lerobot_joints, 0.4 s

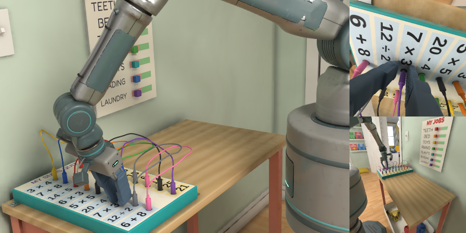R joints -22 58 87 -20 53 153, 565 137 52, -15 -36 -92, 90 -44 2, 20. Torso joints 179. Base. Camera 187 1064 535, 23 -93 -29, -97 -22 -5
{"j1.pos": -21.6, "j2.pos": 58.0, "j3.pos": 87.0, "j4.pos": -20.5, "j5.pos": 53.3, "j6.pos": 153.0, "grip.pos": 22, "t1.pos": 178.9, "forward.pos": 0.0, "left.pos": 0.0, "turn_left.pos": 0.0}

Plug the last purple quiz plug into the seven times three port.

{"j1.pos": -21.1, "j2.pos": 57.9, "j3.pos": 86.8, "j4.pos": -21.1, "j5.pos": 56.2, "j6.pos": 152.4, "grip.pos": 19, "t1.pos": 179.0, "forward.pos": 0.2, "left.pos": -0.1, "turn_left.pos": 0.0}
